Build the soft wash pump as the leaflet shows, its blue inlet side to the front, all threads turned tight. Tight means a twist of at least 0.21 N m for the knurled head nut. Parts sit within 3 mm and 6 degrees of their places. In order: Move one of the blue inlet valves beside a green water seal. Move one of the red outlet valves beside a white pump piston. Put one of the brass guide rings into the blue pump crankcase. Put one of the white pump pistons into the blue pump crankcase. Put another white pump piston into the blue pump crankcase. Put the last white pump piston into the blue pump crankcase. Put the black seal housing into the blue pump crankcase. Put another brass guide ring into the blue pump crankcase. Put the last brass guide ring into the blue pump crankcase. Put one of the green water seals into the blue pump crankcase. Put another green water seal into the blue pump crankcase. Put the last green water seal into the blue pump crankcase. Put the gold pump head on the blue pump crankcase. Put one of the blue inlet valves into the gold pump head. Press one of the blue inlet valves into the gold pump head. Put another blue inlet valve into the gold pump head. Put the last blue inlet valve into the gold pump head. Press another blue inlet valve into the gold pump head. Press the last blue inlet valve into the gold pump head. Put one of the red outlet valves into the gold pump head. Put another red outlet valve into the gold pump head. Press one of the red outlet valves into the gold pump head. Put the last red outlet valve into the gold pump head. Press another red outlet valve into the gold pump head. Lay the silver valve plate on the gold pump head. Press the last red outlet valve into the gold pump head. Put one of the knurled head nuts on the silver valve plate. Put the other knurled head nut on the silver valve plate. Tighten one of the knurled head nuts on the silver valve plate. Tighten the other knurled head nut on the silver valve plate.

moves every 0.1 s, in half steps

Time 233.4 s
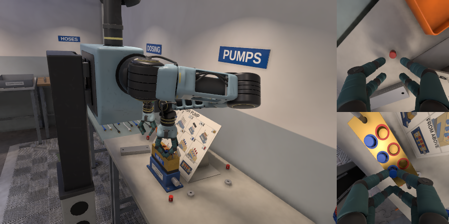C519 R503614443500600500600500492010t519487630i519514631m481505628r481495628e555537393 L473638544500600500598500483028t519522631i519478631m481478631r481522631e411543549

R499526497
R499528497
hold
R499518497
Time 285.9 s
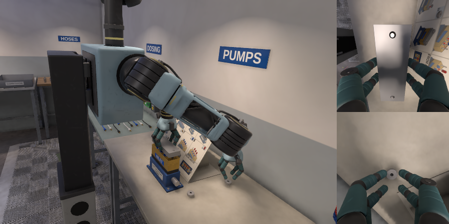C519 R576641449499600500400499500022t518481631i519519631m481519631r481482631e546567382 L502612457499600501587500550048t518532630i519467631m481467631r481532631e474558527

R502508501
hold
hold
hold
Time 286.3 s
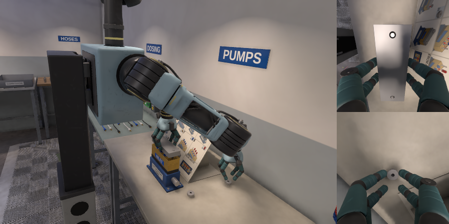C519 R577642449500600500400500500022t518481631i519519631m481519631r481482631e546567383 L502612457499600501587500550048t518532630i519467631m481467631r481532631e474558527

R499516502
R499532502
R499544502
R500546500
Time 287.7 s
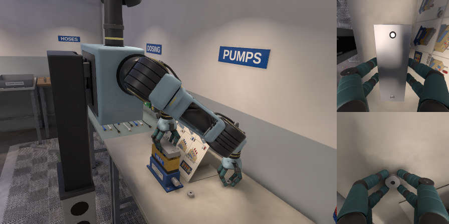C519 R577650449500600500400500500014t518485631i519515631m481516631r481484631e544570386 L502612457499600500587500550048t518532630i519467631m481467631r481532631e474558527

Rt500505500i500494500m500496500r500504500 L498514499
R500504500t500505500i500495500m500496500r500504500 L499516502
Rt500505500i500495500m500496500 L500514500
Rt500505500i500494500m500496500r500504500 L500510500
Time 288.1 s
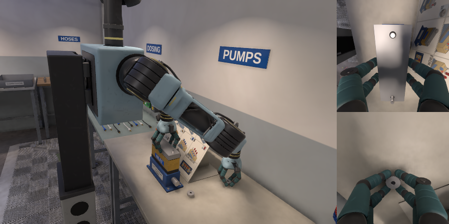C519 R576650449500600500400500500005t518490631i519511631m481513631r481487631e544570386 L502615457499600501587500550048t518532630i519467631m481467631r481532631e473559527

Rt501500500i500494500m500501500r500499500
Ri500494500m500501500
Rt500504498i500495497m500495498r500504498
Rt500508497i500493496m500490496r500510496
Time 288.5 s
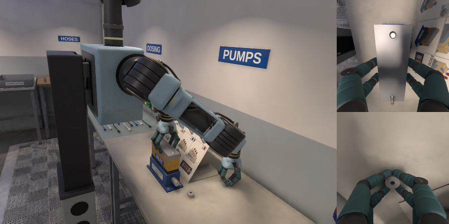C519 R576650449500600500400500500000t519491631i519507631m481512631r481487631e544570386 L502615457499600500587500550048t518532630i519467631m481467631r481532631e473559527

R502500501i500492496r500510497
R500492500i500493497m500492497
R500480500
R499472502
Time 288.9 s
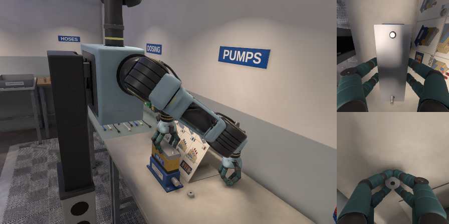C519 R577648449500600500400500500000t519494630i519507631m481511630r481489631e544569385 L502615457499600500587500550048t518532630i519467631m481467631r481532631e473559527

R499466502
R499466502
R500476500
R499488502
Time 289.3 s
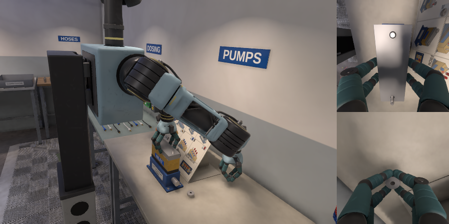C519 R577643449500600500400500500000t519494630i519507631m481510630r481489631e546568383 L502615457499600500587500550048t518532630i519467631m481467631r481532631e473559527

hold
hold
hold
R490482497500494500500 L498504499t500477494i500539485m500539484r500462485
R478464490500488500500 L498502499t500492499i500514497m500514497r500486497
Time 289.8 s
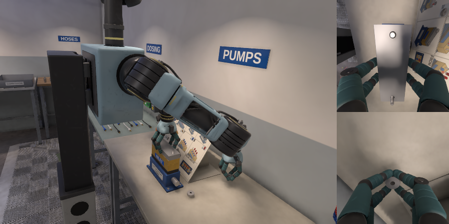C519 R576641449500600500400500498000t519494630i519507631m481510630r481489631e546567383 L502615457499600500587500550049t518532630i519467631m481467631r481532631e473559527

R456444481500476500500 Lt500501500i500499500m500499500r500501500
R433434473500466500500 L498496499t500503500i500497500m500497500r500503500
R416428466500458500500 L498476499t500505500i500495500m500495500r500505500
R405430465499454502500 L498450504t500507500i500493500m500493500r500507500
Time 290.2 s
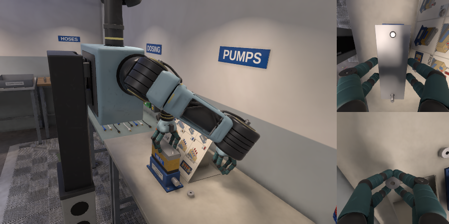C519 R565630444501600501402501480000t519494630i519507631m481510630r481489631e547564373 L502613457499600500587500550057t518537631i519463631m481463631r481536631e474559527

R399432473499452502500 L500428516i500495500m500495500
R395436485499452502500 L504418539t500503500i500497500m500497500r500503500
R390440498499452502500 L509440573500500500500
R389444509497452501500 L512472604
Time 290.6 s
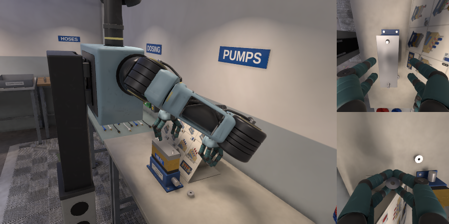C519 R549620442501600501411501454000t519494630i519507631m481510630r481489631e548560366 L503601464500600500587500550065t518541631i519459631m481459631r481540631e472553532

R387446521497452501500 L515508626
R386450530499454502500 L513534634t500493500i500506500m500507500r500494500
R387454537499454502500 L505548634t500487500i500512500m500513500r500488500
R389458543499452502500 L493556632i500512500r500488500
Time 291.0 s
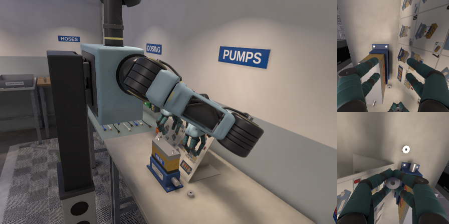C519 R530611447500600500426500432000t519494630i519507631m481510630r481489631e549560371 L505606486499600500587501550050t518532631i519466631m481467631r481534631e458551542

R392460549499452502500 L465556620t500488500i500512500m500512500r500488500
R394462554499452502500e507488606 L435554604501500498500t500489500i500512500m500512500r500488500
R394464559500454500500 L401542572t500498499i500505499m500504499r500495499
R395466564500454500500e498470623 L376530541t500487497i500521494m500520494r500479494
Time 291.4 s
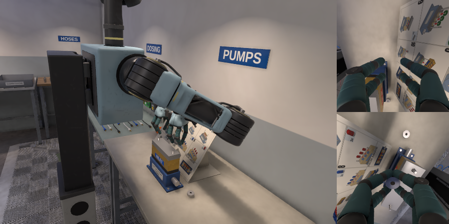C519 R513604456500600500447500415000t519494630i519507631m481510630r481489631e549561387 L494614502500600500587500550029t518523630i519477631m481477630r481523631e438549549

R397470565500454500500e491460627 L370522514t500498500i500503500m500503500r500497500
R401472567499454502500e481458626 L378522499t500488497i500518494m500518494r500482494
R406478565502456501500 L409528492t500502502i500496503m500496503r500505503
R415486561502460501500 L438532492t500493498i500510497m500510497r500490497
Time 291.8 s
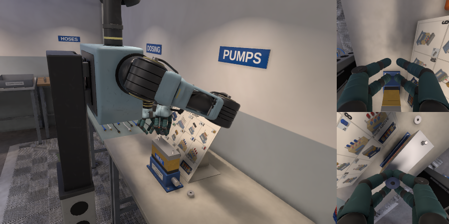C519 R497600467501600499471500404000t519494630i519507631m481510630r481489631e546557407 L476618503501600500587499550011t518515629i519488629m481488628r481512629e420546550

R434502547502470501500 L469526495t500505502i500492503m500492503r500508503
R456514531502480501500 L487516495
R475516516
hold
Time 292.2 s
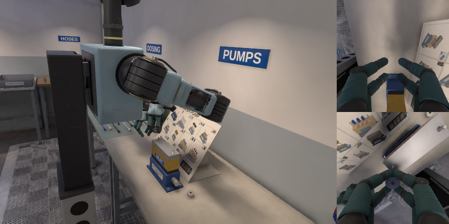C519 R489601473500600500482500402000t519494630i519507631m481510630r481489631e541557416 L473620502500600500587500550020t518519631i519482630m481483630r481517631e418546549

Li500498501m500498501
hold
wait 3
R501502494 L502502496
L503502495
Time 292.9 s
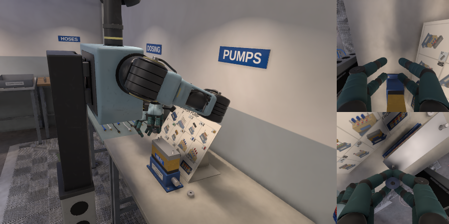C519 R489601473500600500482500402000t519494630i519507631m481510630r481489631e540557416 L473620502500600500587500550021t518519631i519481631m481481631r481518631e418546549

hold
hold
hold
R518508496
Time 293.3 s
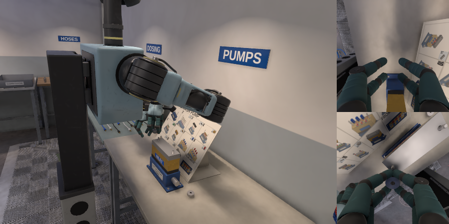C519 R489601472500600500482500402000t519494630i519507631m481510630r481489631e541557416 L473620502500600500587500550021t518519631i519481631m481481631r481518631e418546549

R532516492
R532522492
R519522494500500500500
R506520497
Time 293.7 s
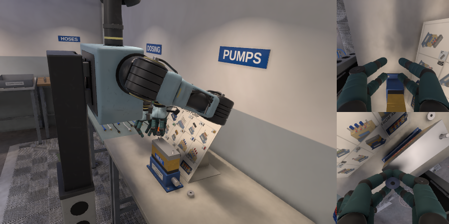C519 R494604471500600500483500402000t519494630i519507631m481510630r481489631e542557413 L473620502500600500587500550021t518519631i519481631m481481631r481518631e418546549

R501516498
R499516497
R499514497
R501516498
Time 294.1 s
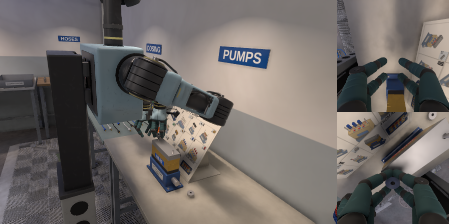C519 R494607471500600500483500402000t519494630i519507631m481510630r481489631e542558412 L473620502500600500587500550021t518519631i519481631m481481631r481518631e418546549

R501516498
R500516500
R498514499
R498510499
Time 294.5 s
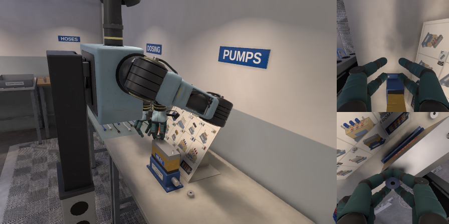C519 R494609471500600500483500402000t519494630i519507631m481511630r481489631e542559412 L473620502500600500587500550021t518519631i519481631m481481631r481518631e418546549

hold
R501504498
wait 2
Rt499502499i500495498m500494498r500505498
Rt499496500i500502499m500500499r500500499
Rt499489501i500509500m500506501r500494500
Rt500488501i500512501m500508501r500492501
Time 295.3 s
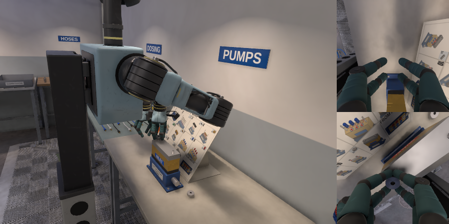C519 R494609471500600500483500402002t519490630i519509630m481512630r481488630e542559412 L473620502500600500587500550021t518519631i519481631m481481631r481518631e418546549

Rt500489501i500512501m500508501r500492501
Rt500495500i500507500
Ri500503500m500502500
Rr500499500
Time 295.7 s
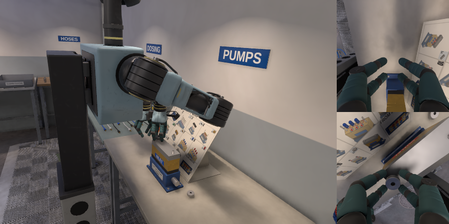C519 R494609471500600500483500402023t519480631i519520631m481519631r481480631e542559412 L473620502500600500587500550021t518519631i519481631m481481631r481518631e418546549

Rt500501500i500499500
R498500499r500501500
R505490496500498500500
R513474489
R536464474500494500500
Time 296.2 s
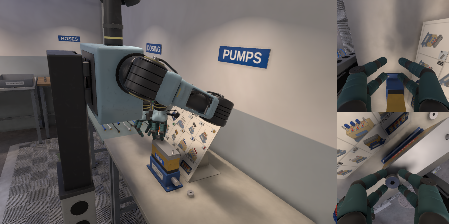C519 R495608471500600500483500401021t519481631i519519631m481519631r481481631e543558412 L473620502500600500587500550021t518519631i519481631m481481631r481518631e418546549

R566464456500490500500
R593474441500486500500
R607486430500482500500
R609502422500482500500
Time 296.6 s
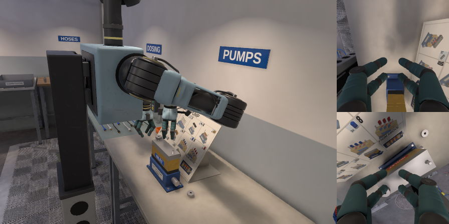C519 R508602463500600500490500400021t519481631i519519631m481519631r481481631e550554399 L473620502500600500587500550021t518519631i519481631m481481631r481518631e418546549

R608516417500482500500
R595534410498482499500
R580554405498482499500
R562572401498482499500
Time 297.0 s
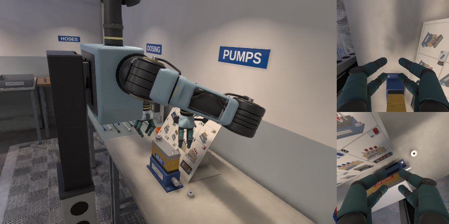C519 R524606449500600500501500400021t519481631i519519631m481519631r481481631e553552378 L473620502500600500587500550021t518519631i519481631m481481631r481518631e418546549

R544586401500482500500
R529598404500482500500
R519606410500482500500
R513610425498484499500
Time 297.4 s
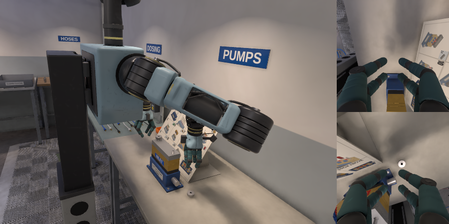C519 R530621433499600500511500401021t519481631i519519631m481519631r481481631e549553361 L473620502500600500587500550021t518519631i519481631m481481631r481518631e418546549

R508610447498488499500
R504600468500492500500
R501582485501496498500
R499556493
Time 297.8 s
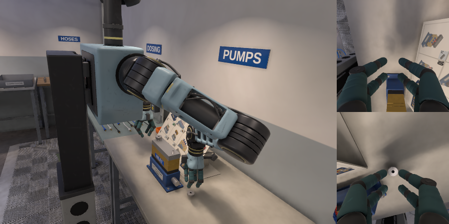C519 R532638426499600500517500402021t519481631i519519631m481519631r481481631e546558358 L473620502500600500587500550021t518519631i519481631m481481631r481518631e418546549

R498530499
R498514499
hold
hold
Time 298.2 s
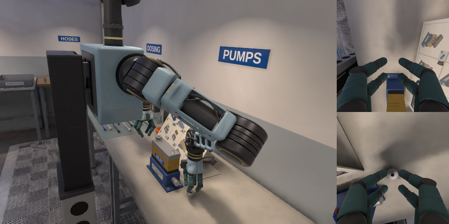C519 R532642426500600500517500402021t519481631i519519631m481519631r481481631e546559358 L473620502500600500587500550021t518519631i519481631m481481631r481518631e418546549

hold
hold
hold
R499502502
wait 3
R500518500 L510488498500492500500
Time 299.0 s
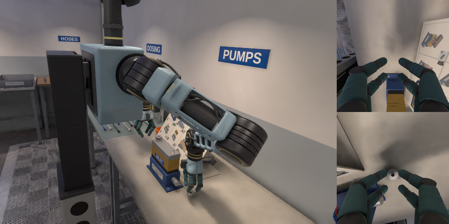C519 R532642426500600500517500402021t519481631i519519631m481519631r481481631e546559358 L473620502500600500587500550021t518519631i519481631m481481631r481518631e418546549

R499534502 L524472497500484500500
R497546501 L547464493500474500500
R498548499 L566466492500464500500
R500536500 L578472490500458500500e574496506
